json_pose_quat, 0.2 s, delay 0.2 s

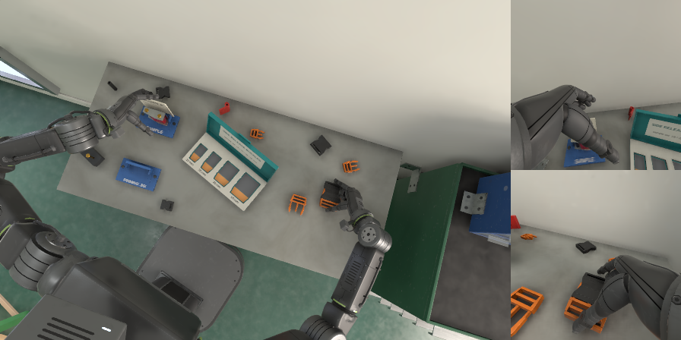R 585 -266 869, -15 55 -83, 96 27 0, 60, tips 13 -10 103, 13 88 104, 5 36 62, -9 34 56, -18 33 50. L 461 271 1062, 29 -51 -81, -86 -50 0, 81, tips 13 10 103, 18 -89 104, 3 -90 105, -11 -90 102, -24 -88 86. Base. Camera 370 -91 1911, 14 7 -99, 56 -83 2
{"right": {"position": [0.585, -0.266, 0.869], "rotation": [0.234, -0.577, -0.761, -0.180], "gripper": 0.060, "thumb": [0.013, -0.010, 0.103], "index": [0.013, 0.088, 0.104], "middle": [0.005, 0.036, 0.062], "ring": [-0.009, 0.034, 0.056], "little": [-0.018, 0.033, 0.050]}, "left": {"position": [0.461, 0.271, 1.062], "rotation": [0.155, 0.826, -0.473, 0.266], "gripper": 0.081, "thumb": [0.013, 0.010, 0.103], "index": [0.018, -0.089, 0.104], "middle": [0.003, -0.090, 0.105], "ring": [-0.011, -0.090, 0.102], "little": [-0.024, -0.088, 0.086]}, "base": [0.000, 0.000, 0.000]}

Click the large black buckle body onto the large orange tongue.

{"right": {"position": [0.586, -0.265, 0.863], "gripper": 0.059, "index": [0.013, 0.089, 0.104], "little": [-0.017, 0.033, 0.050]}}
